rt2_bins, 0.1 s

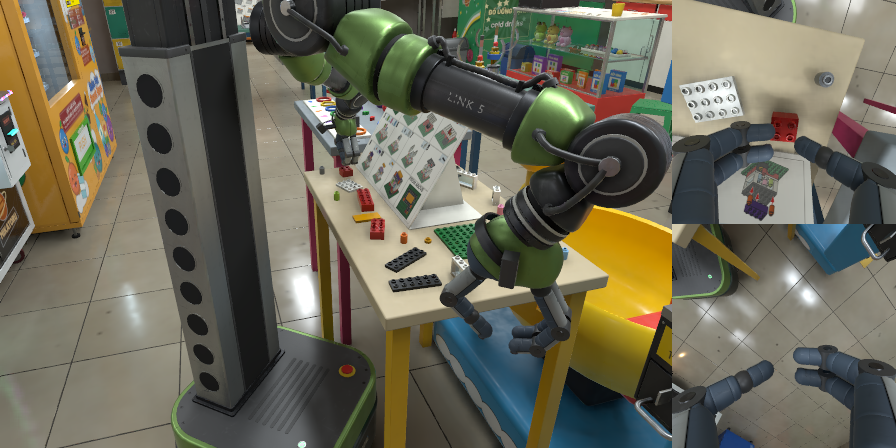R 576 -361 166, 0 0 -100, 100 0 0, 19, tips 0 -18 129, 12 17 131, -12 17 131. L 40 404 38, 0 0 -100, -71 71 0, 19, tips 0 19 130, 12 -17 130, -12 -17 130. Base. Camera 605 -820 542, -39 80 -46, 90 43 -3

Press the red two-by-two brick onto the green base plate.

0 128 128 128 128 128 128 216 128 128 128 128 128 128 128 128 128 128 128 124 128 128 128 217 128 128 128 128 128 128 128 128 128 128 128 128
